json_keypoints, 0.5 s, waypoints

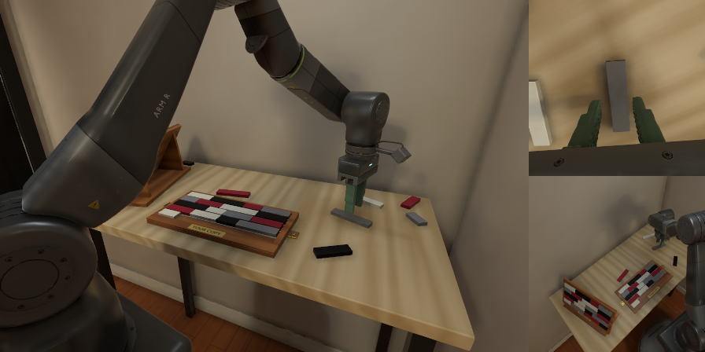R 581 -261 42, 0 0 -100, -98 22 -1, 35. Base. Camera -20 -363 342, 80 47 -37, 51 -86 0
{"arm": {"points": [580.3, -260.4, 161.7, 607.7, -266.8, 41.9, 554.0, -254.9, 41.6]}, "base": [0.0, 0.0, 0.000]}

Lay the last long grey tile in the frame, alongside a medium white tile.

{"arm": {"points": [579.4, -257.4, 139.4, 606.8, -263.8, 19.6, 553.1, -251.9, 19.2]}, "base": [0.0, 0.1, 0.000]}
